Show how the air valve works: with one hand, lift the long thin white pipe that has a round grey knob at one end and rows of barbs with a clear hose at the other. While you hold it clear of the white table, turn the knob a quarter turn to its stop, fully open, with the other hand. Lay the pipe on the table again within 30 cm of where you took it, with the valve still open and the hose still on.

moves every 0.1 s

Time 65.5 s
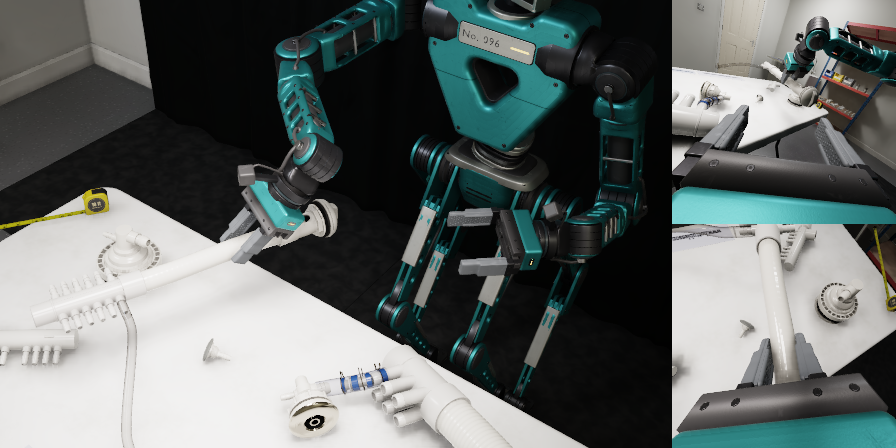C539 R465715490437576483447474581033e492671571 L558712493400500491492483598094e652737555

R469502501501482501500
R470503501501483501500
R470506501501483501500
R471510501501482501500
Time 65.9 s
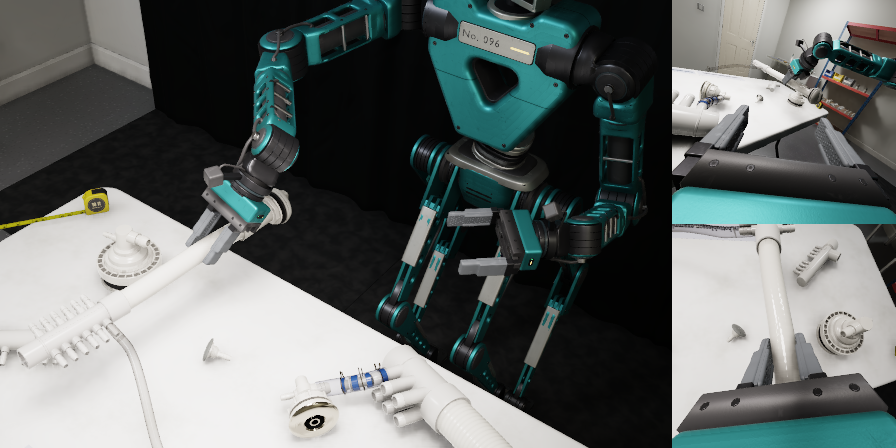C539 R451718490444576468426471561033e485672580 L558712493400500491492483598094e652737555

R471517502501482500500
R471526502500483500500
R475534501500485501500
R482540501500488501500
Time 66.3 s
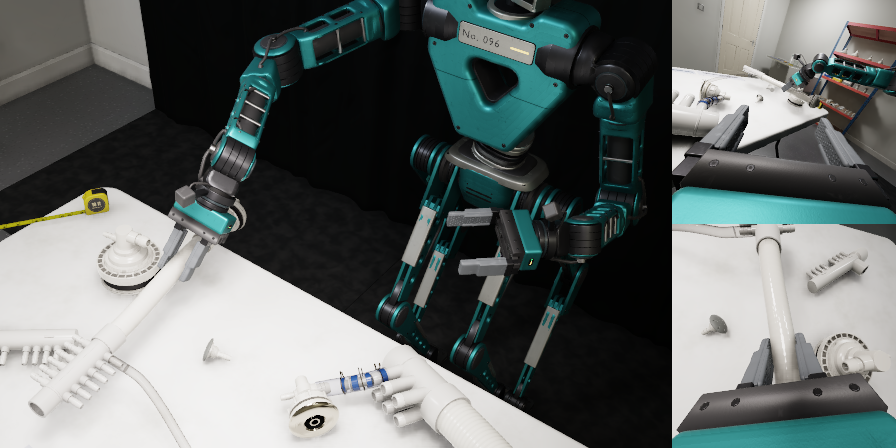C539 R440731491454577456413471540033e482677586 L558712493400500491492483598094e652737555

R488538501500491501500
R493532501500495500500
R497523499500497500500
R499515499
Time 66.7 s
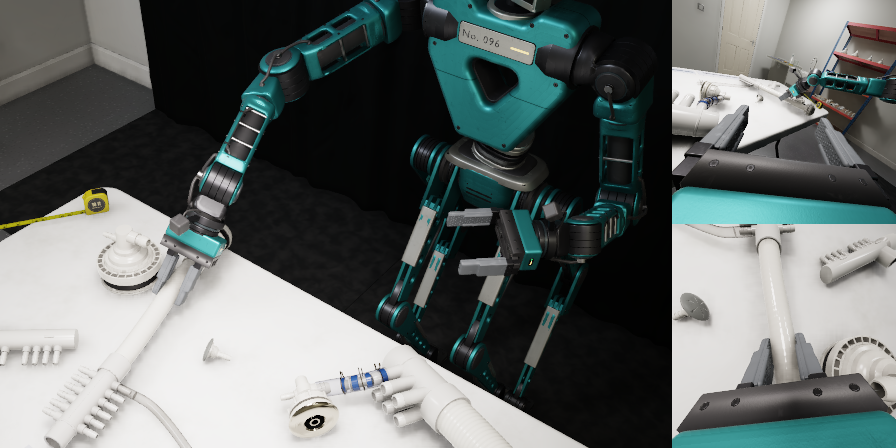C539 R436744491457578453410470533033e485684584 L558712493400500491492483598094e652737555

R499508500
R500505500499499500500
R499502500
R500500500
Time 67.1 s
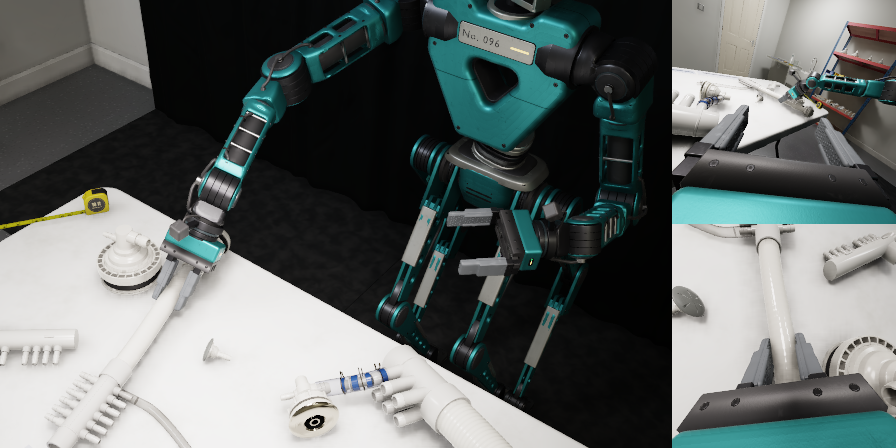C539 R436747491458577453410471532033e486686584 L558712493400500491492483598094e652737555

hold
hold
R500498500499499500500
hold
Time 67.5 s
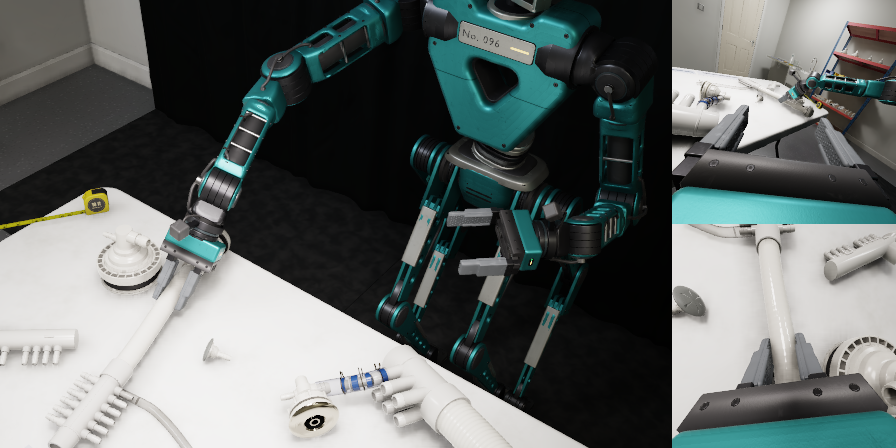C539 R436747491458577452410471531033e486686584 L558712493400500491492483598094e652737555

hold
R500499500
R500500500500500500539
hold
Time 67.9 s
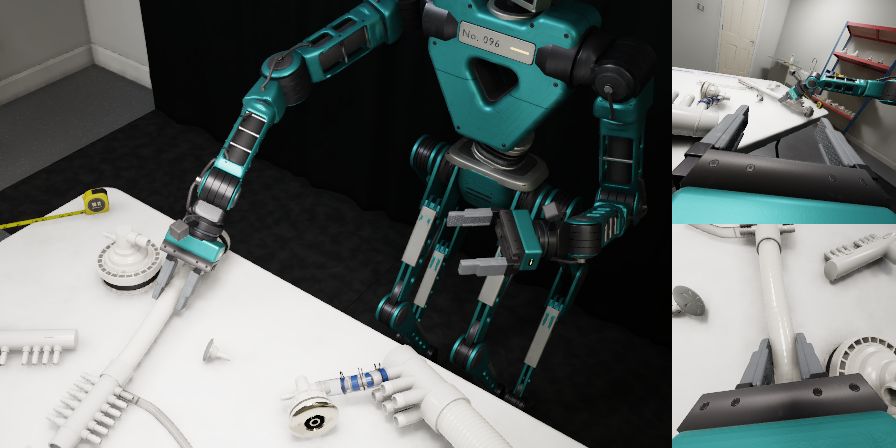C539 R436746491459578452410471531039e486686584 L558712493400500491492483598094e652737555

hold
R499501500
hold
hold
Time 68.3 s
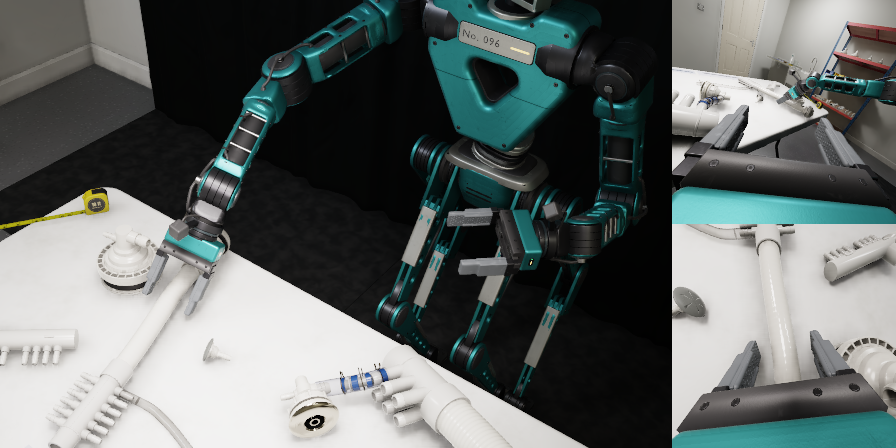C539 R436746491458577452410471531072e486686584 L558712493400500491492483598094e652737555

hold
hold
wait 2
R501498501
R502496503
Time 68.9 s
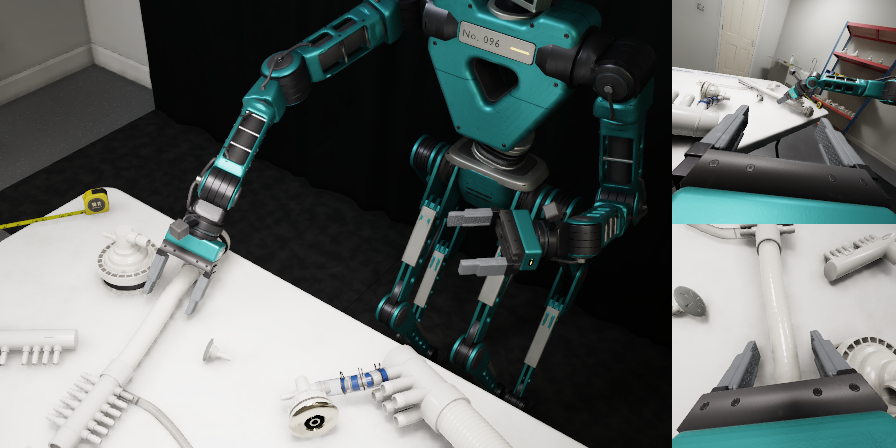C539 R436746492458577452410471531072e486686584 L558712493400500491492483598094e652737555

R504491505
R507486508
R510480512
R513474516
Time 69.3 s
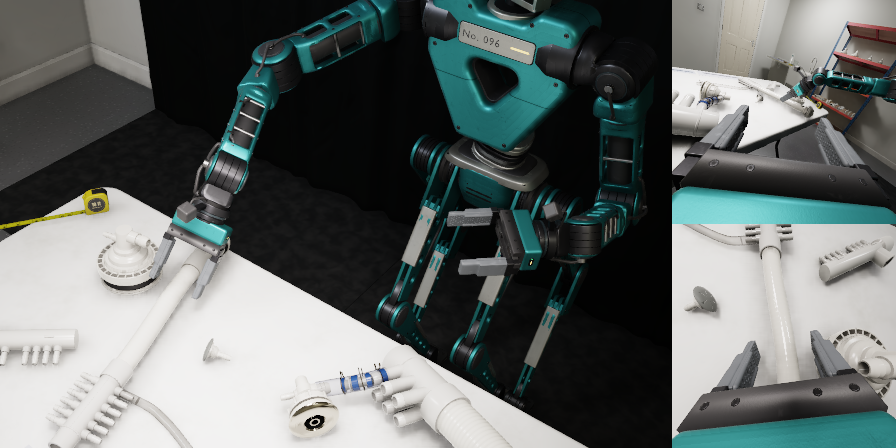C539 R440739496458577452410471531072e481683591 L558712493400500491492483598094e652737555

R514470517
R513468516e487483521
R512471514e490484517
R510476511e493488513
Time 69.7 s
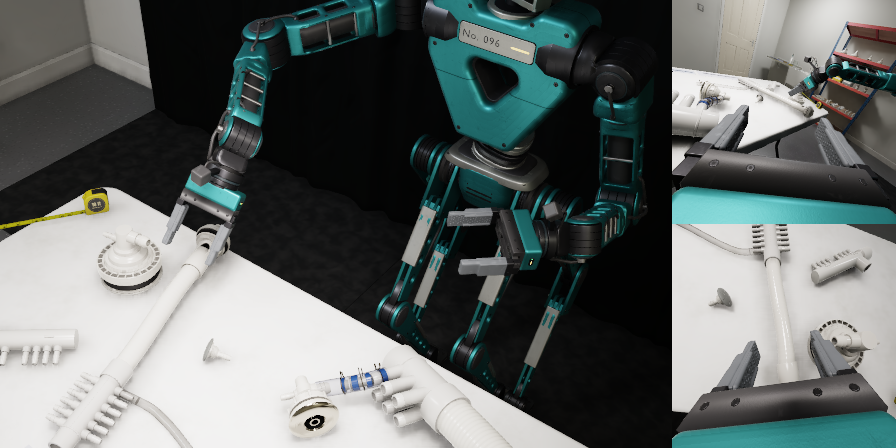C539 R446726502458577452410471531072e475677601 L558712493400500491492483598094e652737555

R507483508
R504489505
R502494502
R501498501
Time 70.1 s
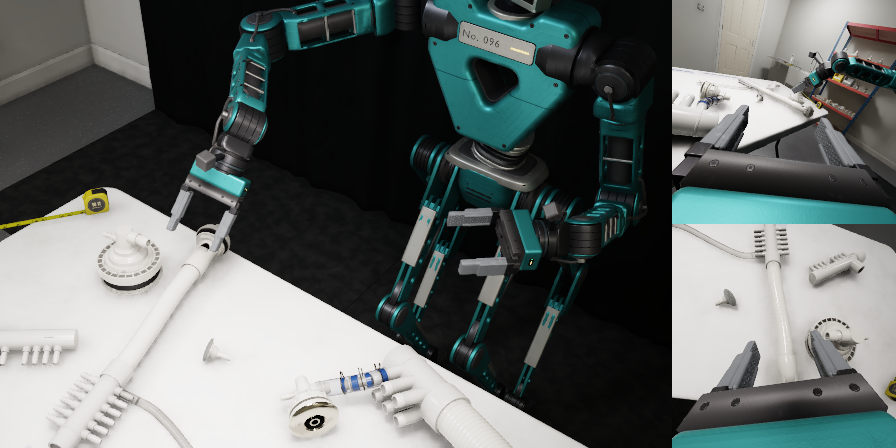C539 R448721504458577452410471531072e474674604 L558712493400500491492483598094e652737555

hold
hold
hold
hold
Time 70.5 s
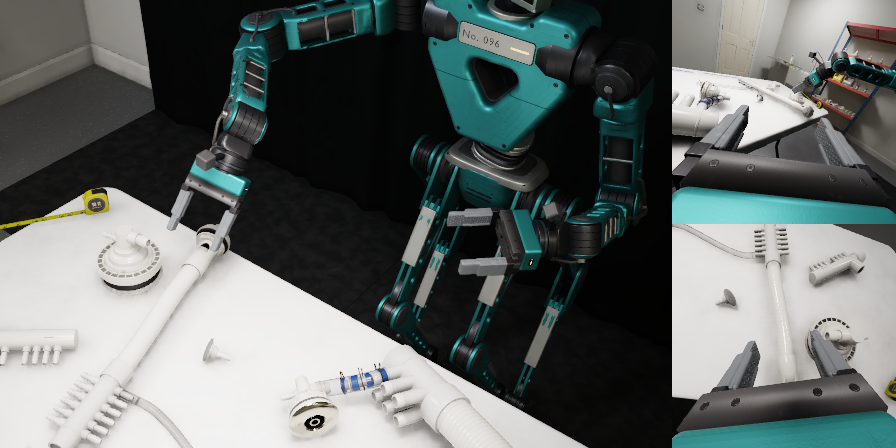C539 R448721504458577452410471531072e474674604 L558712493400500491492483598094e652737555

hold
hold
hold
hold
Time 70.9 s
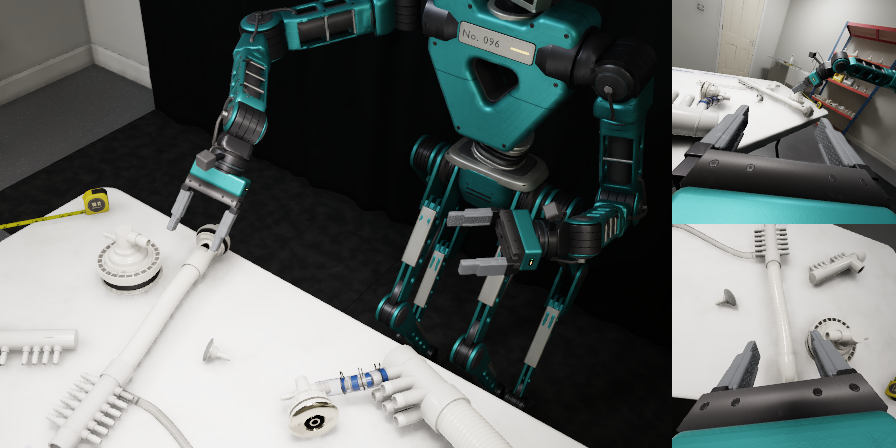C539 R448721504458577452410471531072e474674604 L558712493400500491492483598094e652737555

done
